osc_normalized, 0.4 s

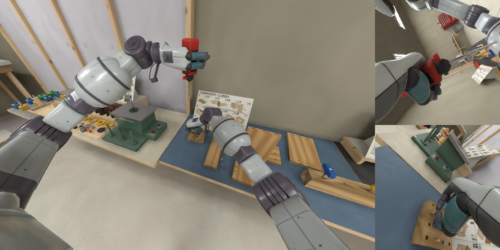R 845 238 841, 27 1 -96, 5 100 2, 0, tips 24 46 133, 28 68 136, 9 55 81. L 698 150 1351, 70 -71 -4, 70 70 -11, 0, tips 13 -55 141, 27 -38 131, 8 -43 97. Base. Head 22 38. Camera 201 32 1446, 73 29 -62, 37 -93 0

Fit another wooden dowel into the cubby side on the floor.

[-0.166, -0.401, 0.105, 0.011, -0.004, -0.133, 1.00, 0.004, 0.006, 0.000, 0.002, -0.006, -0.005, 0.000, 0.006, -0.002, 0.000, 0.000, 0.000, 0.000, 0.000, 0.000, 1.00, 0.000, 0.000, 0.000, 0.000, 0.000, 0.000, 0.000, 0.000, 0.000, 0.000, 0.000, 0.000, 0.000, 0.000]
